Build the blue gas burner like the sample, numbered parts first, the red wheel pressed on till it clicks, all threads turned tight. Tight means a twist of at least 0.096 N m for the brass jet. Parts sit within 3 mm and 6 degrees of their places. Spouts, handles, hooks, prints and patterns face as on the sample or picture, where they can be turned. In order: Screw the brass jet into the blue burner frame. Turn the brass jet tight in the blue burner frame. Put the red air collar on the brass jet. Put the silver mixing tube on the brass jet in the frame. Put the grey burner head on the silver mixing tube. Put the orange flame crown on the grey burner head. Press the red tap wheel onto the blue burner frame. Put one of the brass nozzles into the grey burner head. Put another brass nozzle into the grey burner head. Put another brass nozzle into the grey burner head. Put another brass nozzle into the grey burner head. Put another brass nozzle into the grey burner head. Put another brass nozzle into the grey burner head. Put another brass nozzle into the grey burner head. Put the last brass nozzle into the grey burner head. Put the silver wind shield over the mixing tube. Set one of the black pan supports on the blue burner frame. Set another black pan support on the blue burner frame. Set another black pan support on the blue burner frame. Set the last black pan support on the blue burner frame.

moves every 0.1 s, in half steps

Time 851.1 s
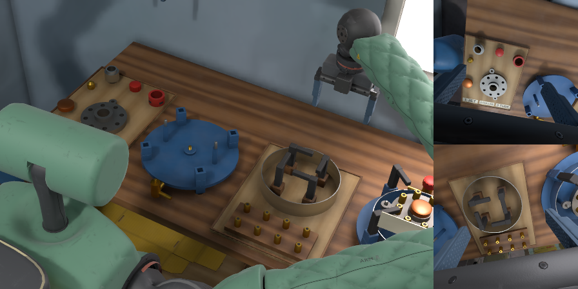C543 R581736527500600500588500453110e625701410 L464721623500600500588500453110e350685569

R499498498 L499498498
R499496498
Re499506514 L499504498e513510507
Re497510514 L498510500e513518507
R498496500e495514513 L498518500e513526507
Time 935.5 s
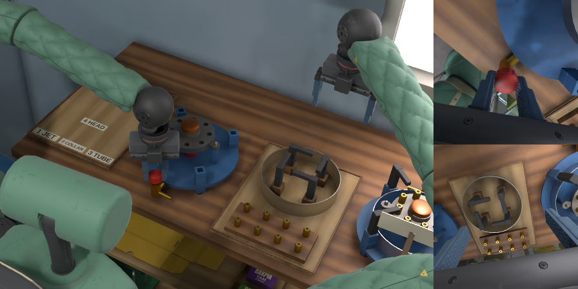C543 R582736527500600500588500453110e619719413 L478781515500600500600500507030e365699563

L498510500
L498508500
L498506500
hold
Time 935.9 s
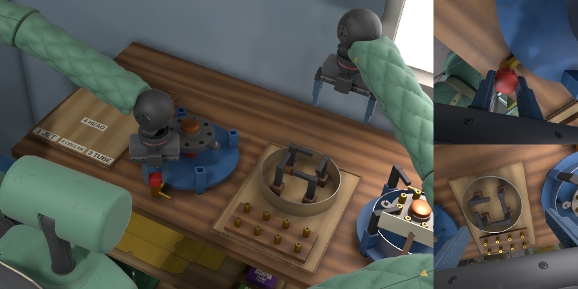C543 R582736527500600500588500453110e619719413 L478783515500600500600500507030e365700564

hold
hold
L498504500
L498508500
L498512500
L498514500
L498516500
L498518500
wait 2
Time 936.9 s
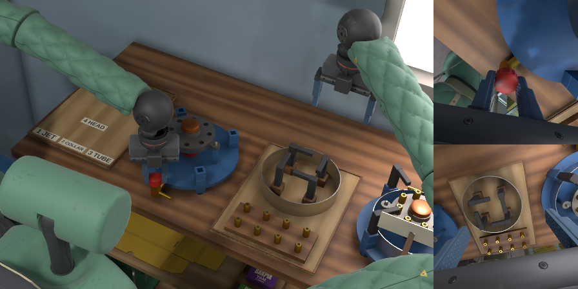C543 R582736527500600500588500453110e619719413 L477783515500600500600500507030e365700564

L498512500
L498506500
L498502500
L498498500
L498496500
hold
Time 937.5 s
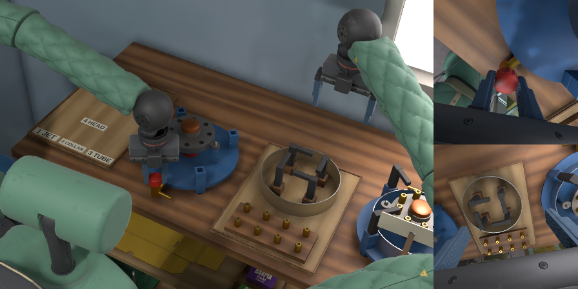C543 R582736527500600500588500453110e619719413 L477783515500600500600500507030e365700564

hold
R482502490 L498496500500500500514
R463510481500500500460 L498494500
R438520467500500500460 L498480500e501494496
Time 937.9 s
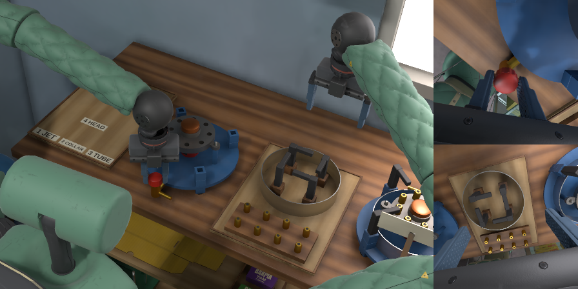C543 R577738524500600500588500453108e620719412 L478783515500600500600500507043e365700564

R419528458500500500460 L498462501502502500540
R409532452500500500460e502500492 L492446506502504500540
R405540449500500500460e499498494 L486436515500508500540
R407546451500500500473e500502498 L473430535498512500526
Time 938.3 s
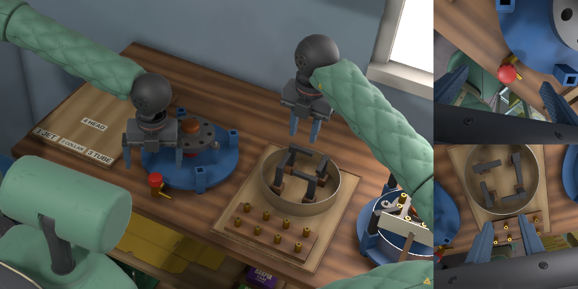C543 R558746514500600500588500453031e620719409 L476771518500600500600500502110e360698562

R410550454e501504504 L465430553500516500500
R416558457e503504507 L455436567500518500500
R420566456e502506511 L452442573500520500500
R427578460e505512515 L449448576500520500500
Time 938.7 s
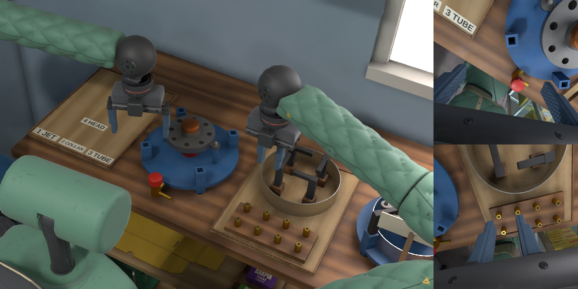C543 R540760505501600500588500453030e620719409 L467758532501600500599499488110e346704561

R438584467e505516522 L449454576502520500500
R456584477e507520522 L449460578502520500500
R473578485e508522520 L448464580500520502500
R485558492 L448466582500522502500
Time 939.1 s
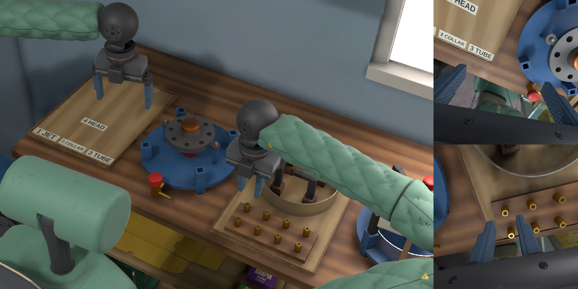C543 R532778501500600500588500453030e621722413 L456750550500600499596500473110e333713560

R495536497 L448468582502522500500
R499516498 L446472582502520500500e466534498
L445472584502520500500e466530496
L446478582502518500500
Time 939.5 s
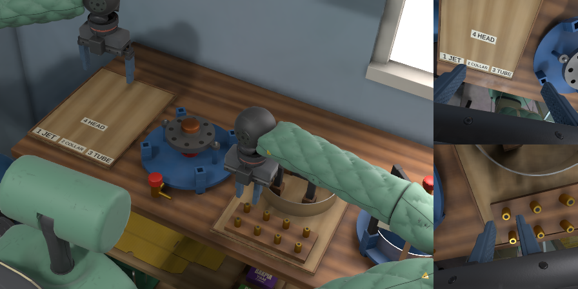C543 R532781501500600500588500453030e622724414 L445744568500600500591500459110e324720559

L448484580500516500500
L454492573500514500500
L463498559502512500500
L474506539502508500500e494512501
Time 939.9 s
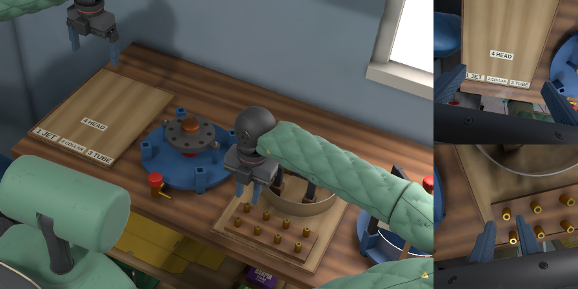C543 R532781501500600500588500453030e622724414 L435744583501600499587499450110e318728559

L487508520e498506501
L495504505502502500500
hold
hold
hold
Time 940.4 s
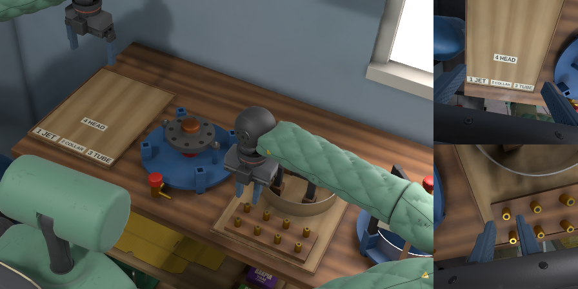C543 R532781501500600500588500453030e622724414 L434745585500600500586500449110e317729559

hold
hold
R501496496 L503496495
hold
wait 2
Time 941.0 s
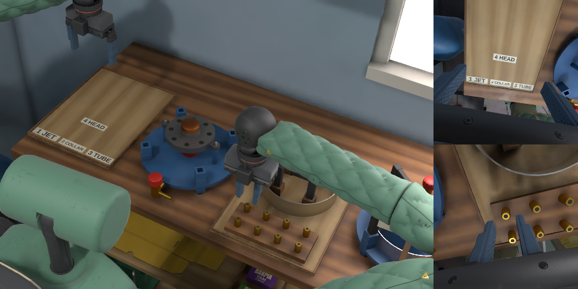C543 R532781501500600500588500453030e622724413 L435745585500600500586500449110e317728559

R500508498
R500520498
R500534498
R502538499
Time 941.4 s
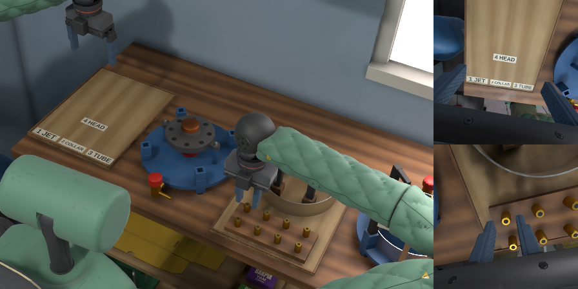C543 R532786501500600500588500453030e623726414 L434745585500600500586500449110e317728559

R501532496e504514507
R500520498
R499508498 L501496496
hold
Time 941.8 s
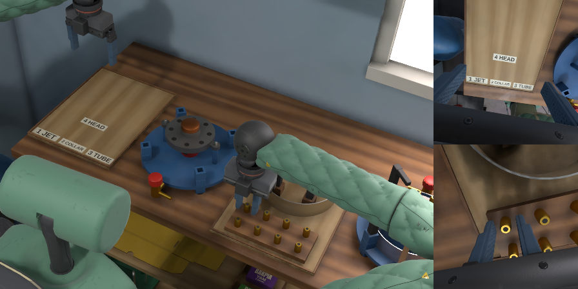C543 R532790501500600500588500453030e623728415 L435745585500600500586500449110e317728559

R500498498
R500498498502500500470
R500498498
hold
hold
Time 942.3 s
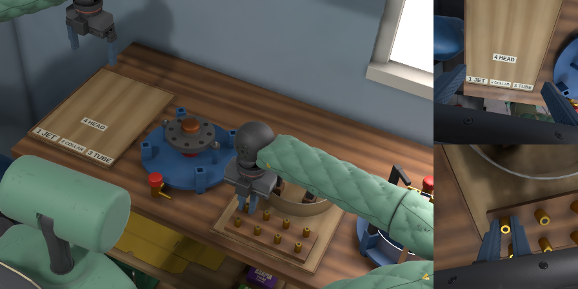C543 R532791501500600500588500453015e623728415 L435745585500600500586500449110e317728559

hold
hold
R500494498
R500480498
R500462500
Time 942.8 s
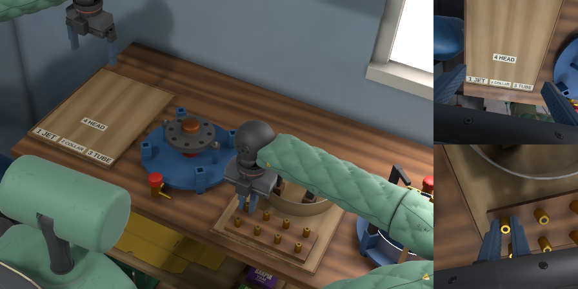C543 R532789501500600500588500453014e623728414 L435745585500600500586500449110e317728559

R494444507e487476509
R487434520e482466523
R475428537e475458545
R466428556e464452565
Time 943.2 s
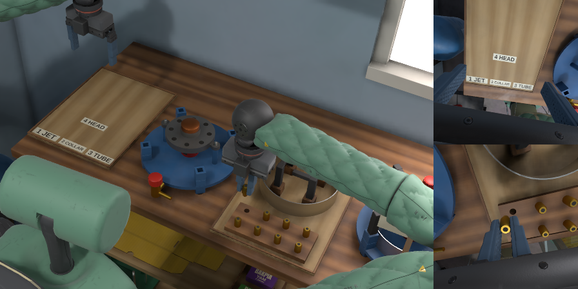C543 R529776506500600500588500453014e620721418 L435745585500600500586500449110e317728559

R459430568e459452577
R455436576e455456584
R453446575e453460585
R452450579e449464586
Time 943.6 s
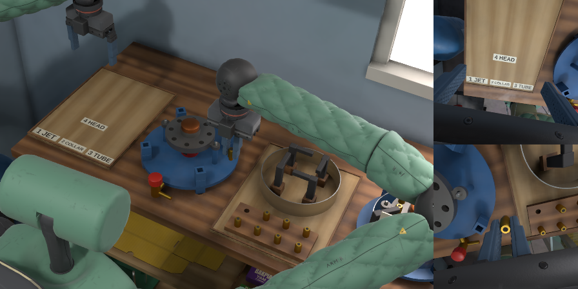C543 R520763522500600500588500453014e610710434 L435745585500600500586500449110e317728559

R452458579e449472585
R450462583e446476588
R449470585e444480589
R449480585e442488589
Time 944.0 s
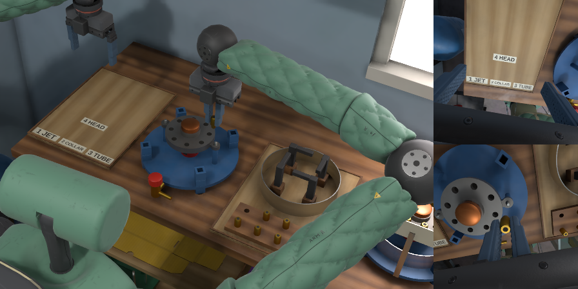C543 R509755540500600500588500453014e599703451 L435745585500600500586500449110e317728559

R449498585e442496589
R452514581e446506588
R465536562e463516571
R479552536e480524551
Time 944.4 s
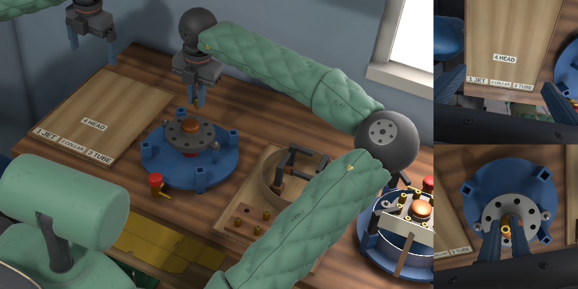C543 R500759557500600500588500453014e589703467 L434745585500600500586500449110e318728559

R492546515
R498530501
R500512498
hold
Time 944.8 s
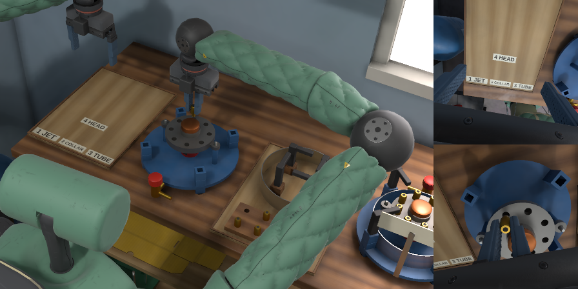C543 R498766560500600500588500453014e588706471 L435745585500600500586500449110e318728559

hold
hold
R501498496
R501502496
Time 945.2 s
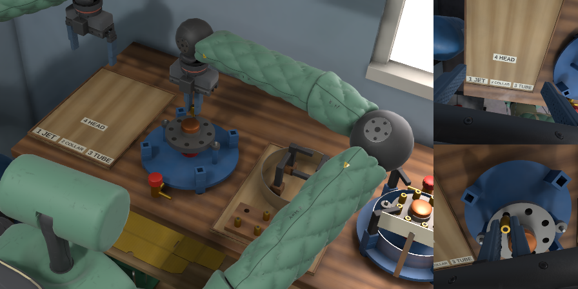C543 R498766560500600500588500453014e588706471 L435745585500600500586500449110e317728559

R501506496
R501508496
R501508496500500498500
R500506498
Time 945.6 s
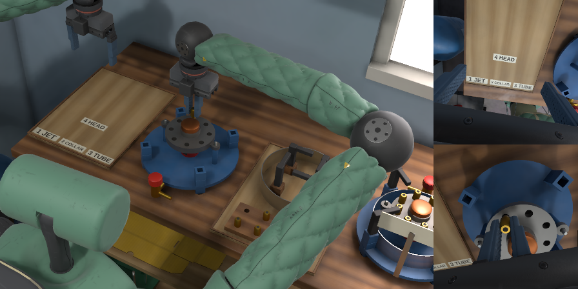C543 R498768560501600501588500453014e589707471 L435745585500600500586500449110e317728559

R500506498
R501508496
R501508496
R500508498
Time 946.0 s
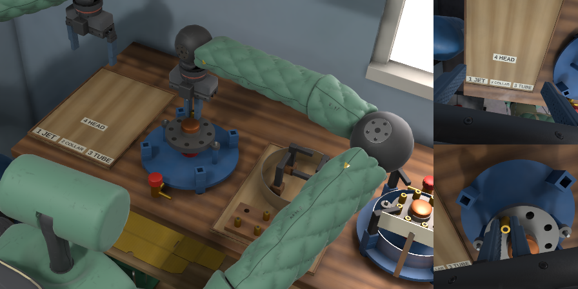C543 R498771559501600500588499453014e589707472 L435745585500600500586500449110e317728559

R502506499
R502504499
hold
hold
R500498498
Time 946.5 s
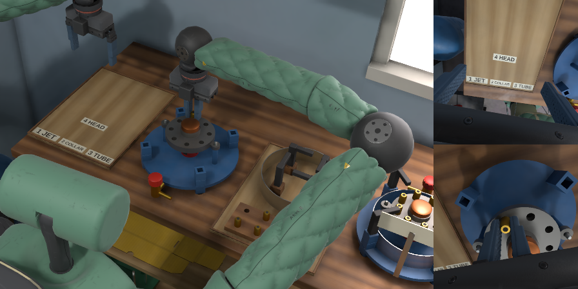C543 R498771560501600501588500453014e589708472 L435745585500600500586500449110e317728559

hold
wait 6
R500498498500500500510
R500498498500500500509
hold
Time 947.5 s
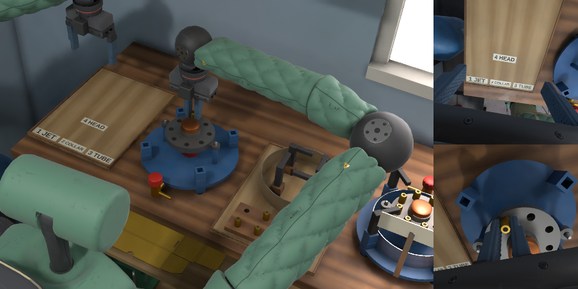C543 R498771560501600500588499453014e589708472 L435745585500600500586500449110e317728559

hold
hold
hold
R501492496
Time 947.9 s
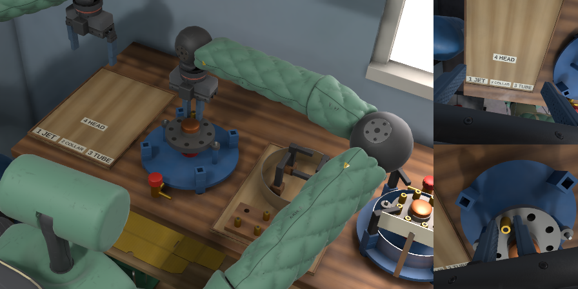C543 R498771560501600500588499453023e589708472 L435745585500600500586500449110e317728559

R501478496
R502464492502500500507
R509458478
R518460459
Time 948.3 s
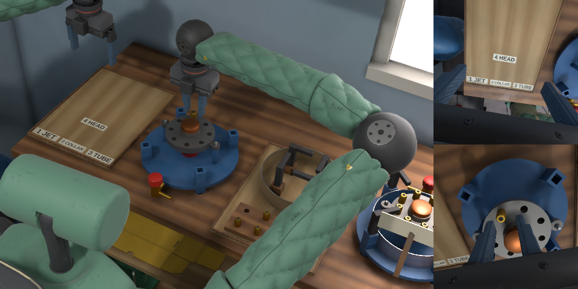C543 R500765557501600501588500453030e590706469 L435745585500600500586500449110e317728559

R528470433e530494454
R535482414e540498437
R539494406e547506433
R539502404e549514433
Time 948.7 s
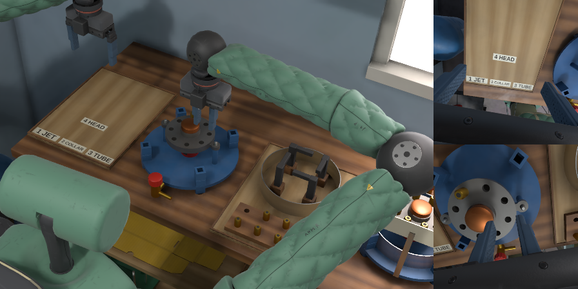C543 R507762539501600502588500453030e598705455 L435745585500600500586500449110e317728559

R540506403498500501500e550518430
R537510404e545522431
R537514404e546526429
R540518403e545530424
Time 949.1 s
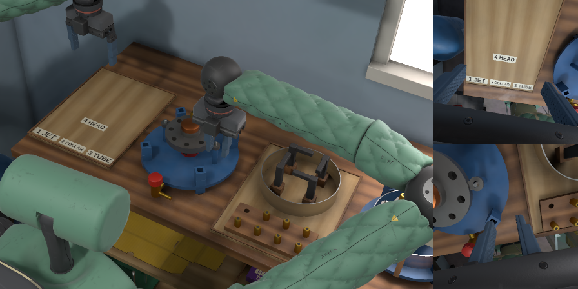C543 R514765519500600501588500453030e608708438 L435745585501600500586500449110e317728559

R539522404e543534424
R539528406e540538425
R538532410e538542425
R535538414e536544428
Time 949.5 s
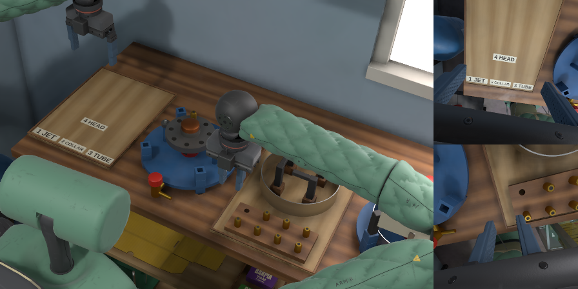C543 R522772500500600501588500453030e617716419 L435745585500600500586500449110e317728559

R529540431
R521542447
R512536468
R506524485
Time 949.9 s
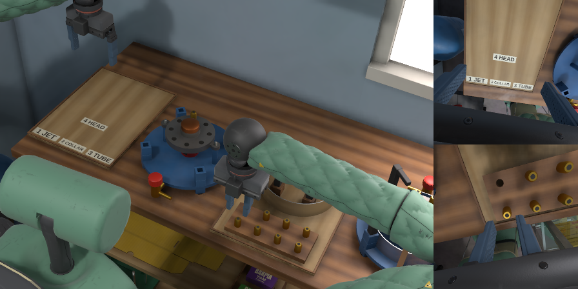C543 R526780490500600501588500453030e622724409 L435745585500600500586500449110e317728559

hold
hold
hold
hold
R500510498
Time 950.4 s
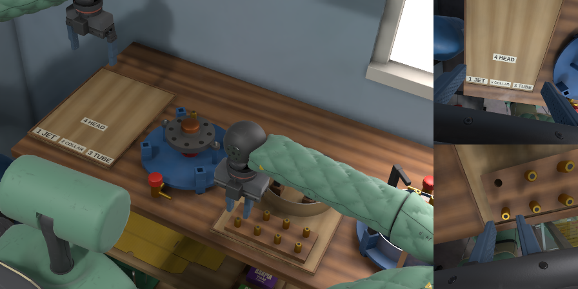C543 R526781490500600500588500453030e622725409 L435745585500600500586500449110e317728559

R500522498e502508509
R502534499e502512511
R502540499500500500500e505518512
R500534498e505516512
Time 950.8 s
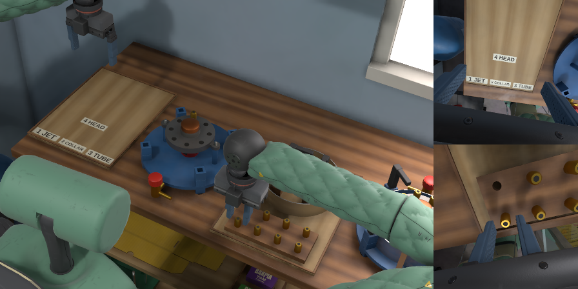C543 R526788490500600500588500453030e623727410 L435745585500600500586500449110e317728559

R500520498
R500508498
hold
hold
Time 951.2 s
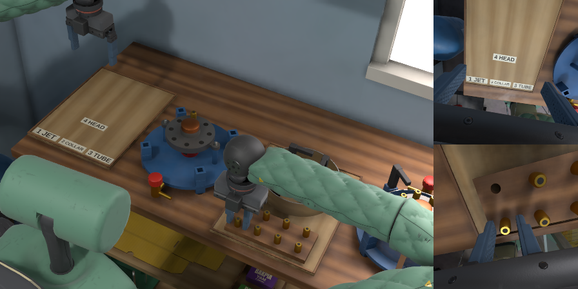C543 R527791490500600500588500453030e624728411 L435745585500600500586500449110e317728559

R499496498500500500470
hold
R500498498
hold
hold
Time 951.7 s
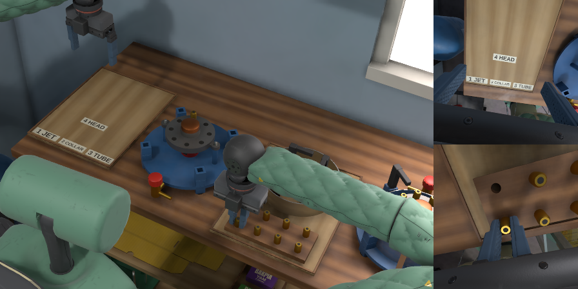C543 R526791490500600500588500453014e623728411 L435745585500600500586500449110e317728559

hold
R500496498
R500482498
R500462500
R495444511
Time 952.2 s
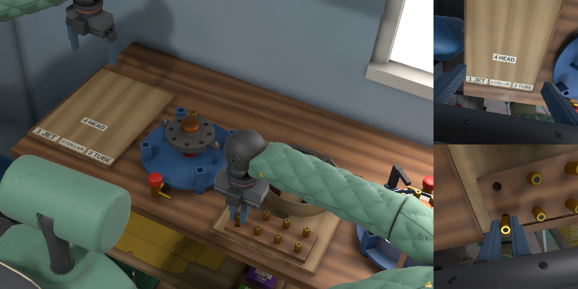C543 R526785491500600500588500453014e623727410 L435745585500600500586500449110e317728559

R489434528e482464524
R481434553
R474434574
R471444588e463458586
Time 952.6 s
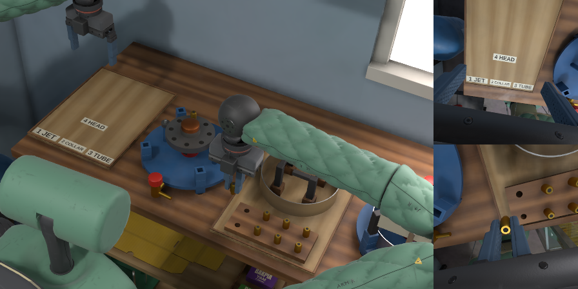C543 R522772503500600500588500453014e618718419 L435745585500600500586500449110e317728559

R470452594e461462587
R469458597e458468591
R468464599e456474590
R469470597e456480590
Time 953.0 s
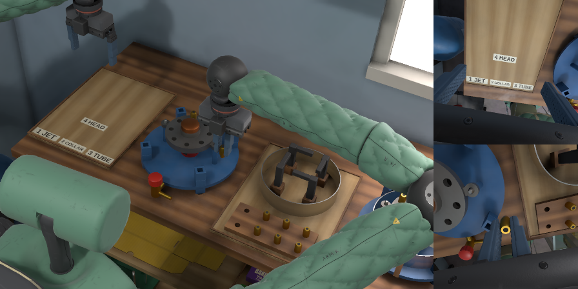C543 R516764525500600499588500453014e609710437 L435745585500600500586500449110e317728559

R468476599e454486590
R468482601e452490589
R468490601e450496591
R472504590e456504582
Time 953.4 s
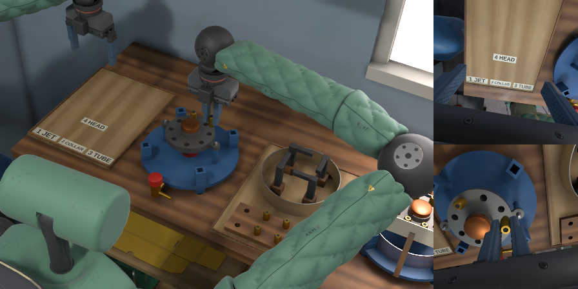C543 R509761547500600499588499453014e599706455 L435745585500600500586500449110e317728559

R479516573e465512568
R488522542e481516547
R494522515e494516527
R500514500
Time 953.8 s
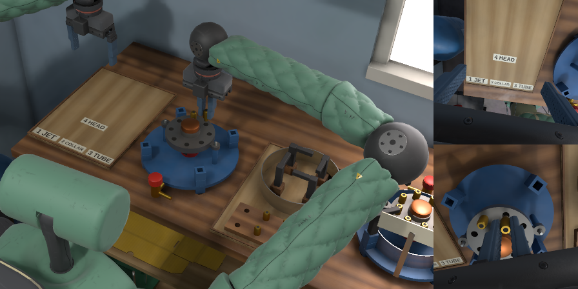C543 R507766555500600500588500453014e594708464 L435745585500600500586500449110e318728559

hold
hold
hold
R500500498
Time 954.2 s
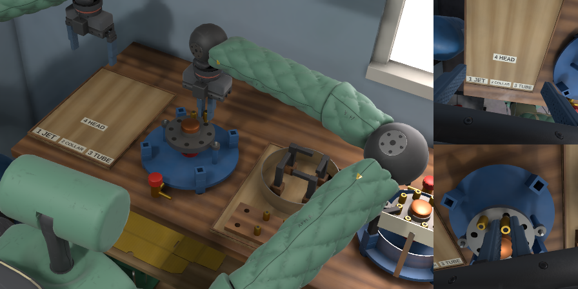C543 R506767555500600500588500453014e594708465 L434745585500600500586500449110e317728559

R501502496
R501506496
R501506496
R501508496502500499500
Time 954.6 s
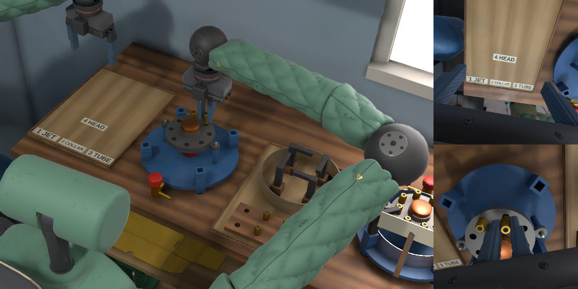C543 R506768555500600500588500453014e595709465 L435745585500600500586500449110e317728559

R500508498
R500506498500500500500
R500506498
R502506499
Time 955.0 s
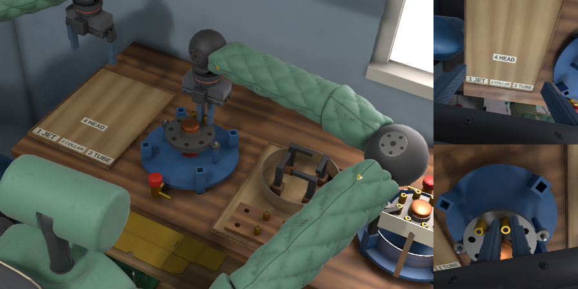C543 R506770555501600500588500453014e595710465 L435745585500600500586500449110e317728559

R503506497
R501504496
hold
hold
R500498498500500500510
